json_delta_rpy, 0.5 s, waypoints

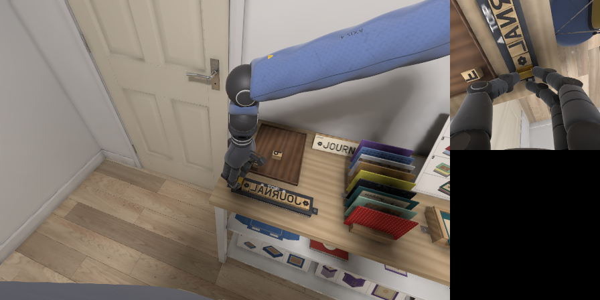R 541 175 58, 0 0 -100, -95 31 0, 15, tips 0 -20 176, 15 22 179, -15 12 175. Base. Camera 129 33 664, 61 29 -73, 43 -90 0

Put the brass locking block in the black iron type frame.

{"arm": {"position": {"x": -0.1, "y": -2.1, "z": -11.0}, "rotation": {"roll": 0.2, "pitch": 0.1, "yaw": 0.0}, "grip": 0.00, "thumb": {"thumb_x": 0.0, "thumb_y": 8.3, "thumb_z": -2.5}, "index": {"index_x": 0.0, "index_y": -13.5, "index_z": -4.7}, "middle": {"middle_x": 0.0, "middle_y": 0.8, "middle_z": -0.1}}}
